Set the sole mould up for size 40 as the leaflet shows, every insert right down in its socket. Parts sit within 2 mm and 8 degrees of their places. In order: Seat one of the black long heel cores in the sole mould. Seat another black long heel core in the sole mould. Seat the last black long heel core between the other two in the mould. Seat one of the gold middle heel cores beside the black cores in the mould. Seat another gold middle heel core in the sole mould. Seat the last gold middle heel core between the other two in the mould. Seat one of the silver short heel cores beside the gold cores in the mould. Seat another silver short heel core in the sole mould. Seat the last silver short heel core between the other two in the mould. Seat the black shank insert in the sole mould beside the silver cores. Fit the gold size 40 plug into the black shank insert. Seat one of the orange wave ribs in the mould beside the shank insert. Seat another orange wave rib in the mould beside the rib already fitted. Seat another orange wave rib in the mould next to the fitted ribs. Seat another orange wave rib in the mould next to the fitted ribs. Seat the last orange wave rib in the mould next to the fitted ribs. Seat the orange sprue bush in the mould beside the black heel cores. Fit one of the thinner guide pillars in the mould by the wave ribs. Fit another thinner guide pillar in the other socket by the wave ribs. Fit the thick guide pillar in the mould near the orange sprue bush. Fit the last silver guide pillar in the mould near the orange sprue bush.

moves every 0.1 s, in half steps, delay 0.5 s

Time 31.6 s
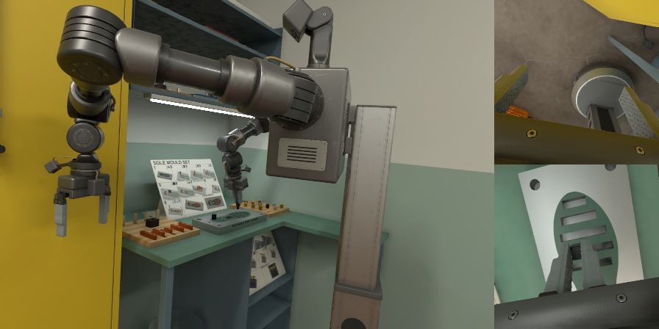C505 R494577622520594528581500442012e519475630 L406560436500600500533500594110e433465387

R466522430
R478514454
R491508481
hold
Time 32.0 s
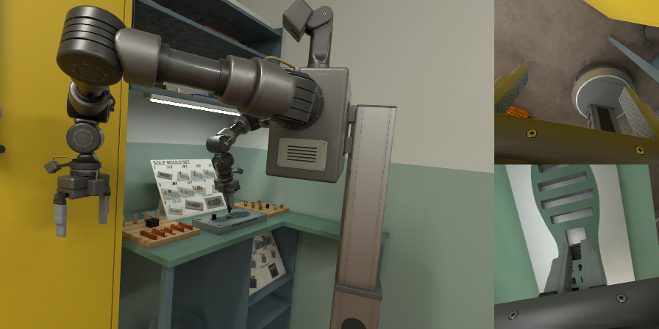C505 R485577603520594528581500442012e502474618 L406560436500600500533500594110e433465387

hold
R500498500
hold
hold
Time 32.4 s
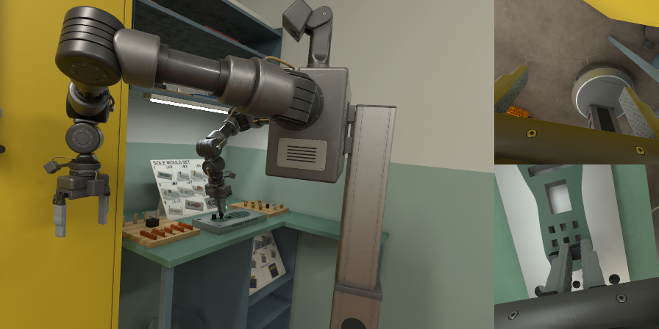C505 R477581588520594528581500442012e490477606 L405560435500600500533500594110e433465387

hold
R500502500
R499504498
R499506498
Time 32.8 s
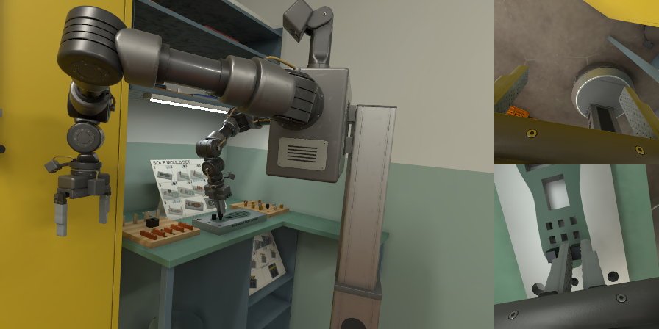C505 R477582588520594528581500442012e490477606 L406560436500600500533500594110e433465387

R499508498
R500508500
R500510500
R500510500
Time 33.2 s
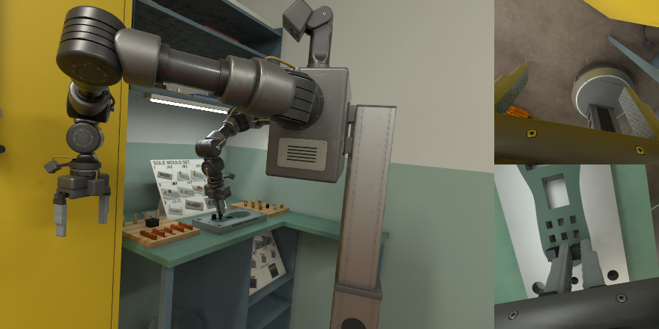C505 R477582588520594528581500442012e490477606 L406560436500600500533500594110e433465387

R501510498
R501510498
R501510498
hold
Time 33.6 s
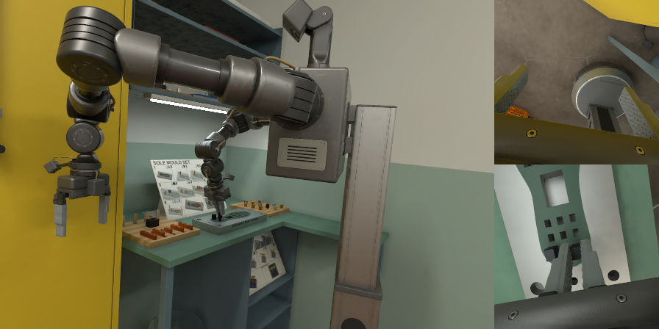C505 R477583588520594528581500442012e489478605 L406560436500600500533500594110e433465387

R500504500500500500510
R500502500500500500508
hold
hold
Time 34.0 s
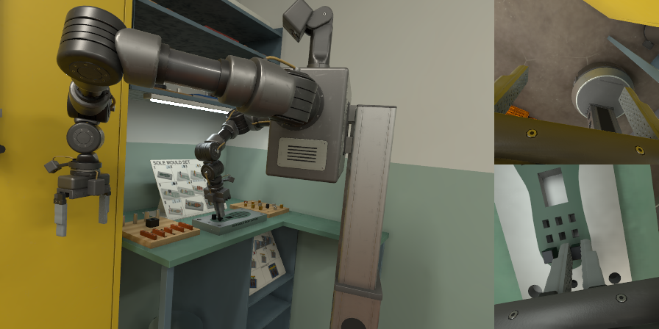C505 R477585588520594528581500442012e489480605 L406560436500600500533500594110e433465387

R500500500
hold
hold
R500490500
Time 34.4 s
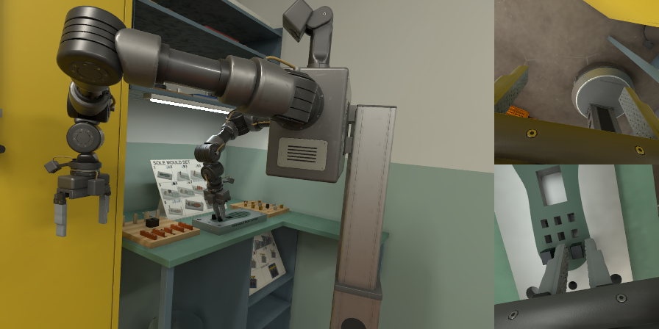C505 R477586588520594528581500442020e489481605 L406560436500600500533500594110e433465387

R501480502
R507466512
R516460525498500501500
R533462553495502503500
R547472576493502504503
R555486591492500506500
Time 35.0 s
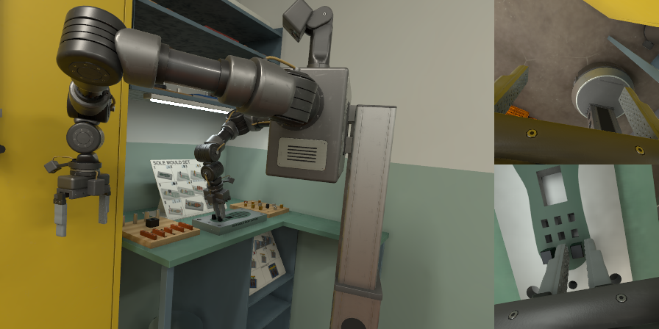C505 R477585588520594528581500442020e489481605 L406560436500600500533500594110e433465387

R557494593492500506503
R555500591492500506500
R554500588492500506500
R554500588494500507500
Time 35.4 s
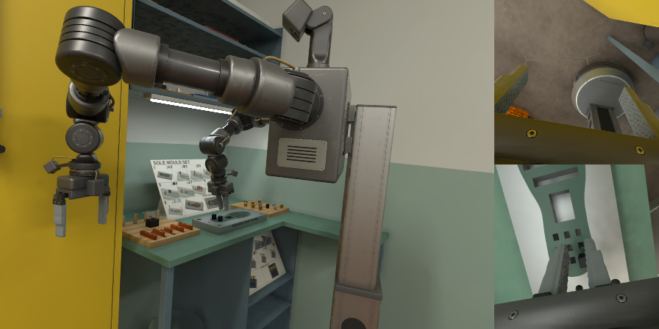C505 R481578595519595526581500442020e495475611 L405560435500600500533500594110e433465387

R554498588495500505504e614510545
R555500591493500504500e618510540
R555500591492500506500e613510528
R555500591494500507500e606512522
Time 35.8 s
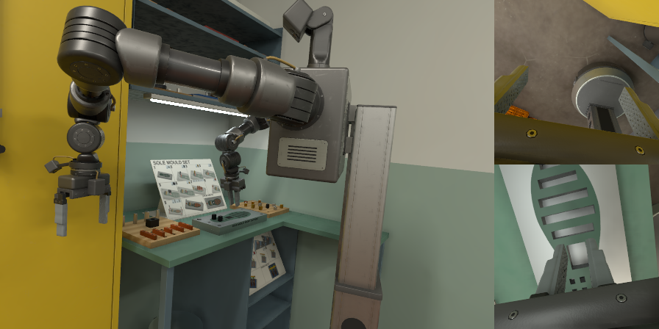C505 R493577615514597520581500442024e521472631 L406560436500600500533500594110e433465387

R556508589494500507500e599520516
R555506591493500504500e585516509
R553514590492500506500e572520502
R553516590492500506500
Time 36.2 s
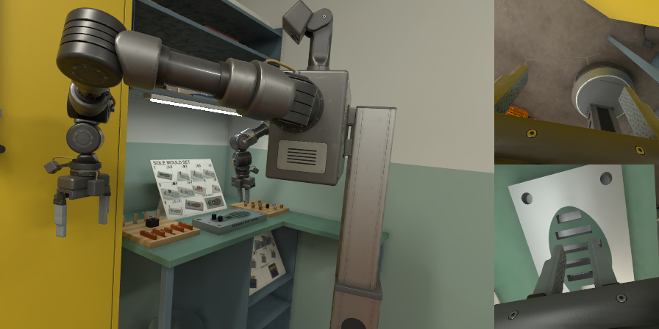C505 R504577633511598515581500442028e543473638 L405559436500600500533500594110e433465387

R553516590494500507500
R555516591495500505500
R556514589495500505500
R554514588494500507500
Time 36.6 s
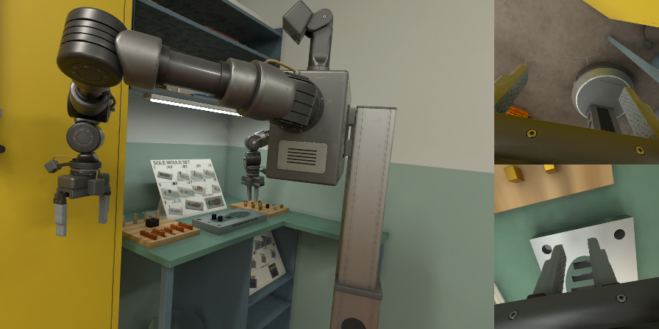C505 R514578649508599510581500442028e557476640 L406560436500600500533500594110e433466387

R553514586494500507500
R542512566
R525508543498500501500
R509502519
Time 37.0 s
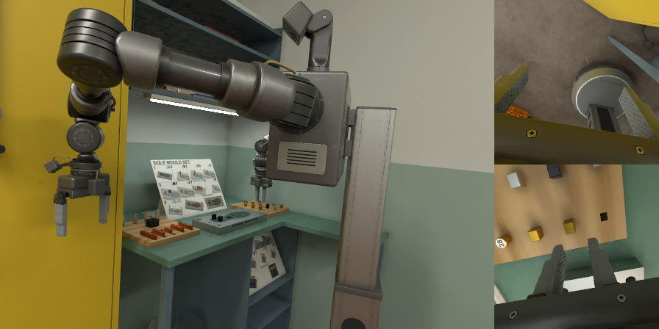C505 R524581667504600505581500442028e567479640 L406560436500600500533500594110e433466387

R502500507
hold
hold
hold
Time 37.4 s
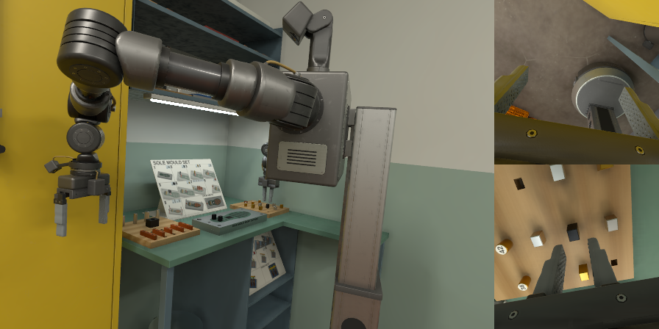C505 R534584682500600501581500442028e567482640 L406560436500600500533500594110e433466387

R502510499
R502520499
R501524498
R498522499
hold
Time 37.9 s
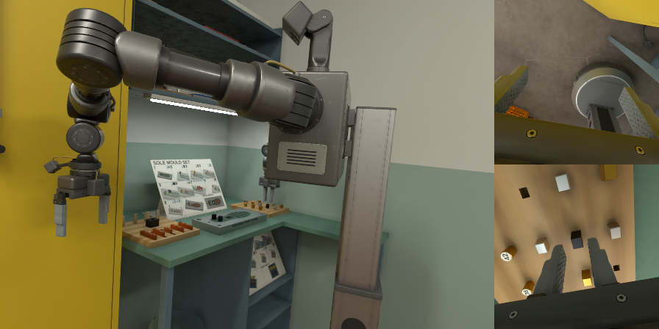C505 R534584683500600500581500442028e566483640 L406560436500600500533500594110e433466387

R500504500499500502500
hold
R502500499500500500472
hold
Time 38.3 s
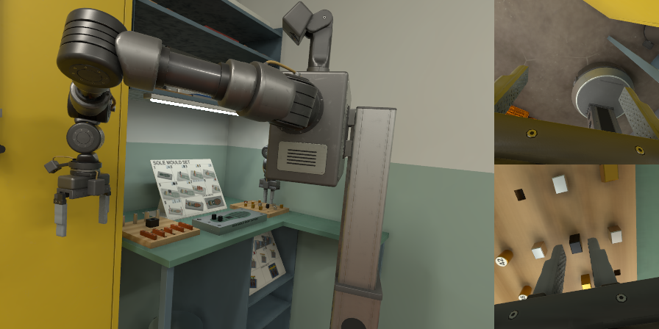C505 R535587683500600500581500442028e565484640 L406560436500600500533500594110e433466387

hold
hold
hold
hold
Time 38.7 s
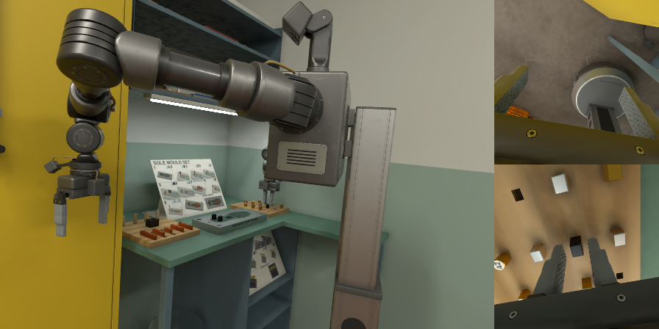C505 R535589683500600500581500442028e564485640 L406560436500600500533500594110e433466387

R500496500
R500486500
R500474500
R500462500
R496454493
R488450482
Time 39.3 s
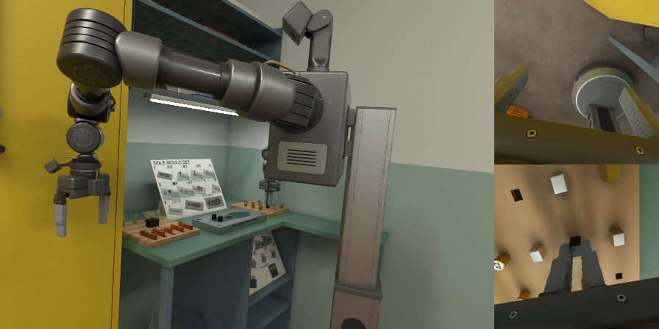C505 R535589683500600500581500442012e564485640 L406560436500600500533500594110e433466387

R475452462
R460454437
R444454418
R442452413
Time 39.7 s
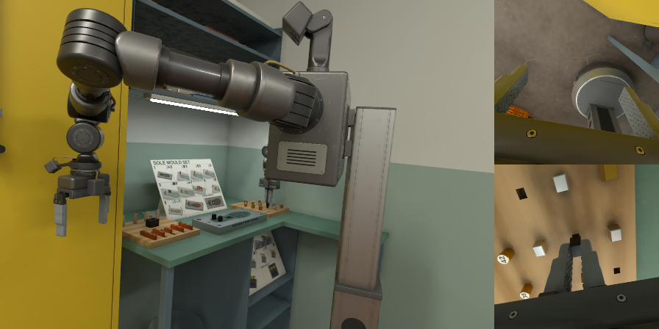C505 R535585683500600500581500442012e566483640 L406560436500600500533500594110e433466387

R440456410
R440466410
R440480410
R440492410
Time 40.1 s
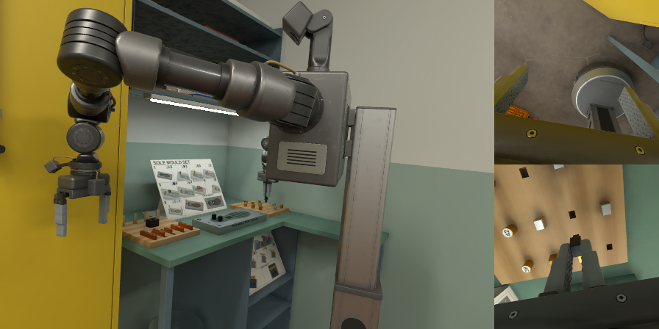C505 R530575676500600501581500442012e572479640 L406560436500600500533500594110e433466387

R442498411e453488503
R440500410
R440500412
R440502410
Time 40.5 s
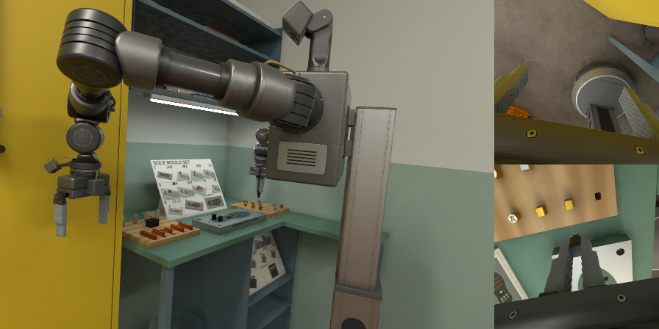C505 R519567659500600501581501442012e572477640 L406560436500600500533500594110e433466387

R442500411
R442500411
R442498411
R442498411e415494484
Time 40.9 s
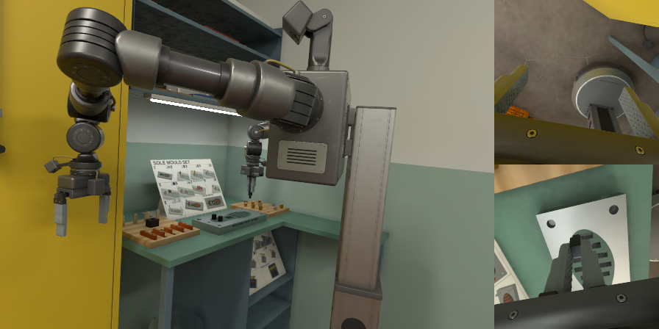C505 R505566639500600501581500442012e560475640 L406560436500600500533500594110e433466387

R442504411e410494479
R442512413
R442526411
R440538412
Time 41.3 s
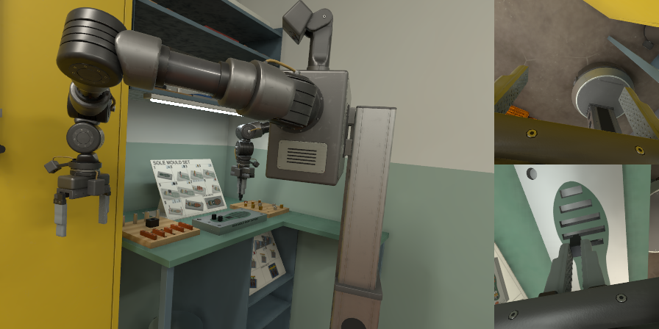C505 R495566624500600501581500442012e549475639 L406560436500600500533500594110e433466387

R449550423
R463554446
R482546470
R494532490
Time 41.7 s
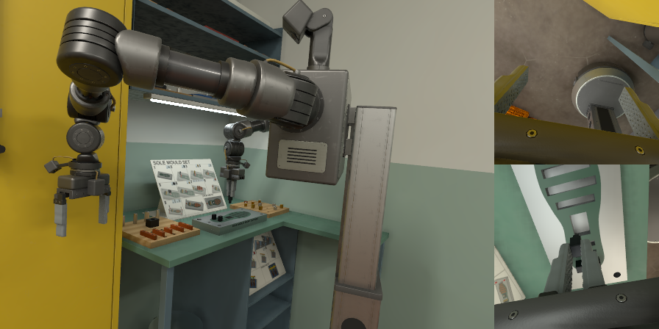C505 R482567604500600500581500442012e526476633 L406560436500600500533500594110e433466387

R501520498
hold
hold
hold
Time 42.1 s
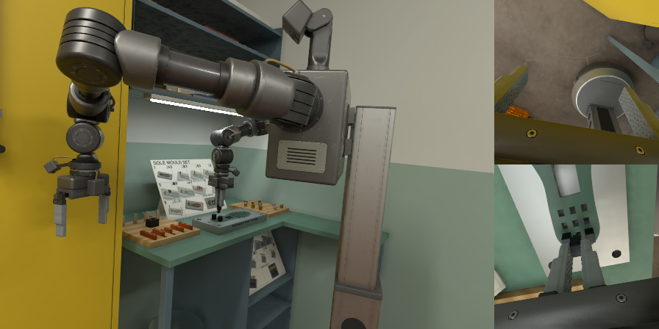C505 R473576591500600500581500442012e515482627 L405560436500600500533500594110e433465387

hold
R501502502
R501504502
R501508502
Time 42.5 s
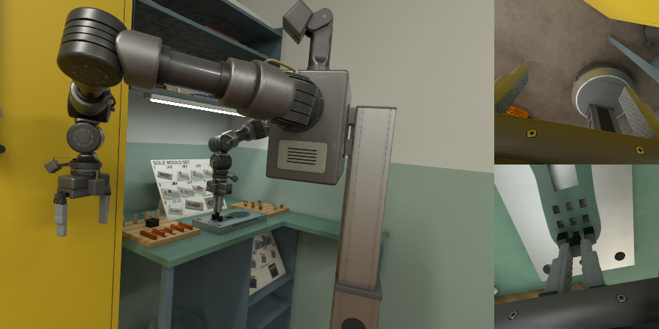C505 R473581590500600500581500442012e513485626 L406560436500600500533500594110e433465387

R500510500
R500512500
R500510500
R500508500
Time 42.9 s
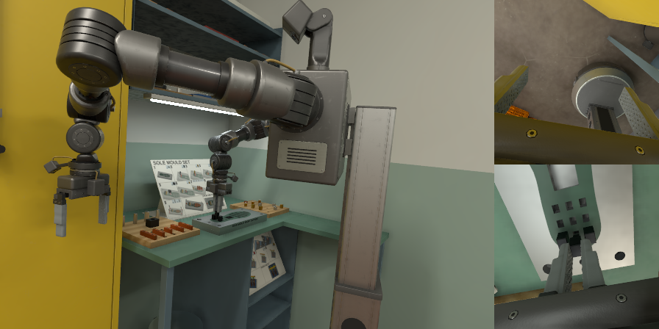C505 R473581590500600500581500442012e513485626 L406560436500600500533500594110e433466387

R500504500500500500510
R500502500500500500508
hold
hold
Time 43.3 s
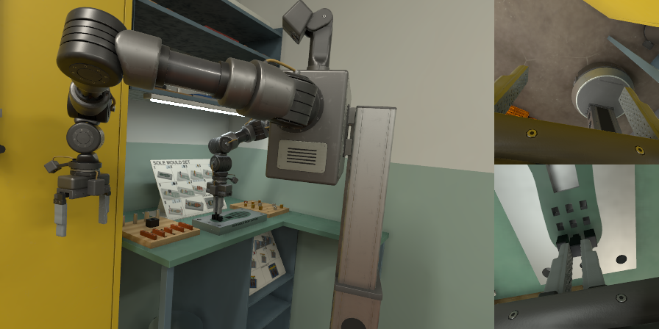C505 R473583590500600500581500442012e513486626 L406560436500600500533500594110e433466387

hold
hold
hold
hold
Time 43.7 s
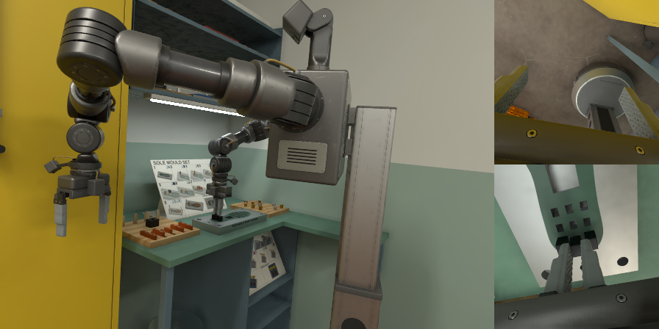C505 R473584590500600500581500442016e513487625 L406560436500600500533500594110e433466387

R507490510
R518480526e524478517
R537474554
R550476579500502500503
R560484590
R561494592500500500505
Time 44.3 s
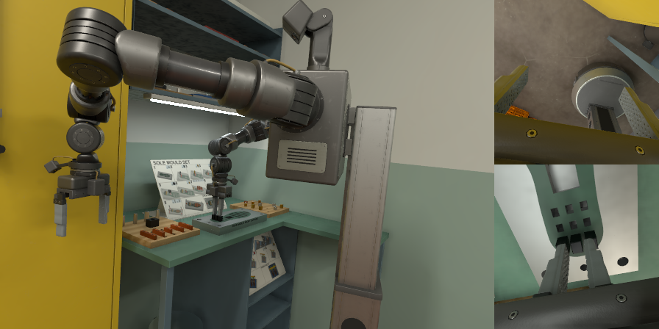C505 R473584590500600500581500442020e513487625 L406560436500600500533500594110e433466387

R561500592
R561500592
R559502592500500500500e584492520
R561504592e575490515
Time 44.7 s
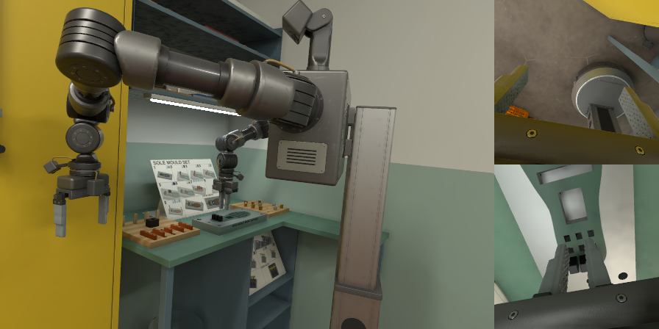C505 R480579601500600500581500441023e522483631 L406560436500600500533500594110e433466387

R559508592
R559510592500500500503
R559512592
R559512592
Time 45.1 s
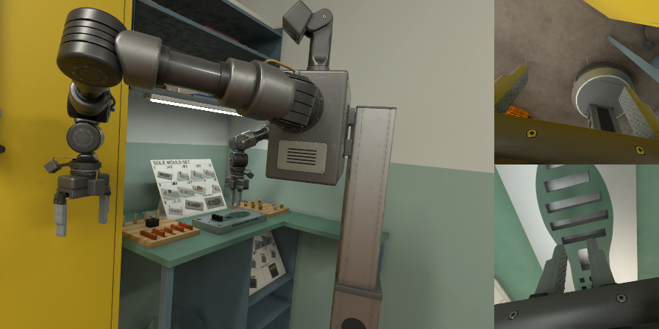C505 R492579620500600500581500442025e540482638 L406560436500600500533500594110e433466387

R561512592
R560512590
R560512590
R558512587
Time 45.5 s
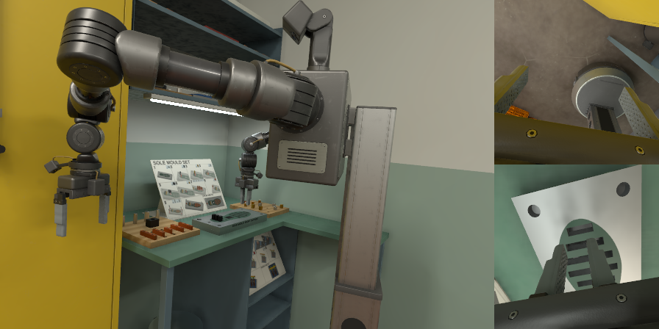C505 R505581640500600499581500442028e558481640 L406560436500600500533500594110e433466387

R545508569
R529506544
R513502520
hold
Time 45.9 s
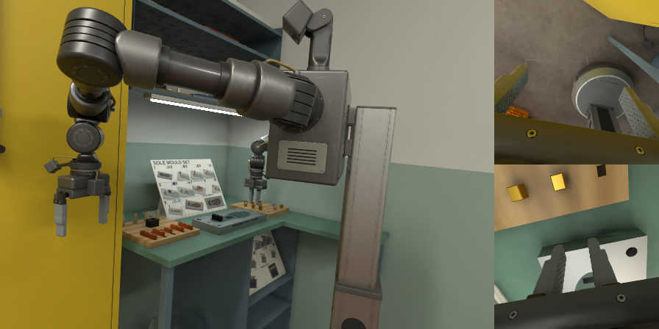C505 R516584656500600499581500442028e564481640 L406560436500600500533500594110e433466387

hold
hold
hold
R499512502
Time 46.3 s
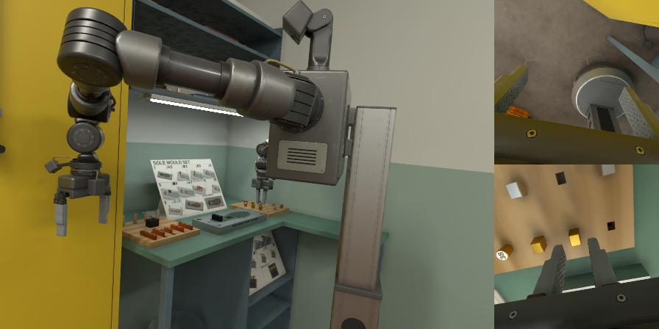C505 R524585669500600499581500442028e567482640 L406560436500600500533500594110e433466387

R499524502e488504499
R500530500e484504499
R500524500
R500514500502500501500
hold
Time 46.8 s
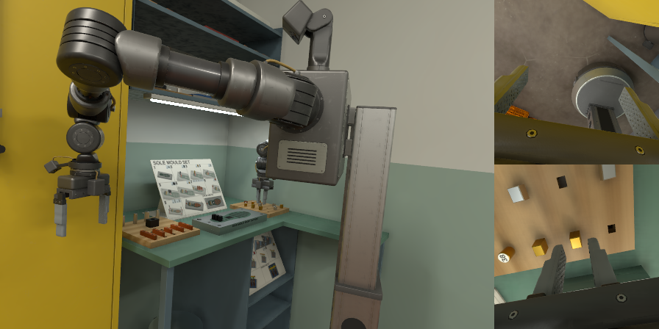C505 R524585669500600500581500442028e567483640 L406560436500600500533500594110e433466387

hold
R501500498500500500472
hold
hold
